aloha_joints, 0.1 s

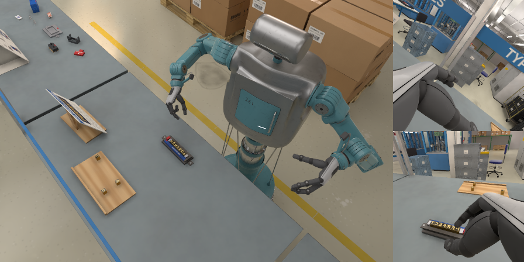R joints -50 41 44 142 78 -47 31, 296 -306 145, 14 66 -73, 98 -21 -1, 16, tips 16 25 125, 15 69 126, 7 44 74. L joints 1 52 36 139 78 -61 88, 417 281 384, 39 -89 -25, -90 -42 8, 96, tips 15 12 123, 21 -106 124, 4 -106 125. Torso joints 357. Base. Camera 1039 290 1251, -51 -34 -79, -59 80 3
[0.026, 0.915, 0.628, 2.421, 1.366, -1.065, 1.531, 1.00, 0.015, 0.012, 0.123, 0.021, -0.106, 0.124, 0.004, -0.106, 0.125, -0.873, 0.707, 0.764, 2.475, 1.368, -0.827, 0.546, 0.17, 0.016, 0.025, 0.125, 0.015, 0.069, 0.126, 0.007, 0.044, 0.074, 0.357, 0.000, 0.000, 0.000]

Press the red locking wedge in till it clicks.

done
